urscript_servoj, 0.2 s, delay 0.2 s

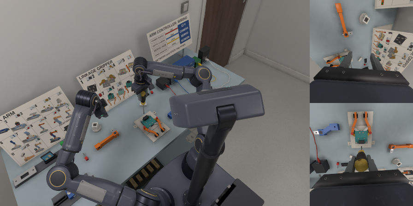R joints 26 50 82 79 118 -103 -135, 504 -151 223, 3 5 -100, -5 100 4, 33. L joints 24 63 100 82 96 -96 135, 550 77 255, 34 -27 -90, 91 -16 39, 55. Torso joints 498. Base. Camera -112 228 1007, 52 -39 -76, -66 -75 -6
servoj([0.4583, 0.8784, 1.4235, 1.3783, 2.0517, -1.7927, -2.3543]) # right
rq_move(179) # right
servoj([0.4193, 1.1034, 1.7487, 1.4338, 1.6824, -1.6766, 2.3485]) # left
rq_move(127) # left
set_torso([0.498])
set_base([0.000, 0.000, 0.0000])

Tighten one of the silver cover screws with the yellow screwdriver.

servoj([0.4969, 0.8429, 1.3537, 1.4290, 2.0886, -1.7648, -2.5076]) # right
rq_move(255) # right
set_base([0.000, 0.000, -0.0001])
